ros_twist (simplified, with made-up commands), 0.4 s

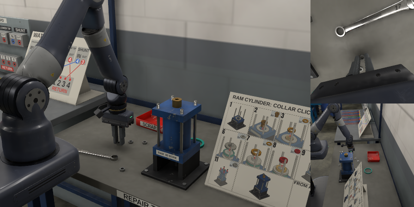R 431 -16 27, 0 0 -100, -12 99 0, 16. Base. Camera -528 -850 665, 77 53 -36, 57 -82 -2

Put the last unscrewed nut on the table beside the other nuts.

twist: {linear: {x: -0.001, y: 0.000, z: -0.030}, angular: {x: 0.00, y: 0.00, z: -0.01}}
gripper: {position: 0.012}
cmd_vel: {linear: {x: 0.000, y: 0.000}, angular: {z: 0.000}}
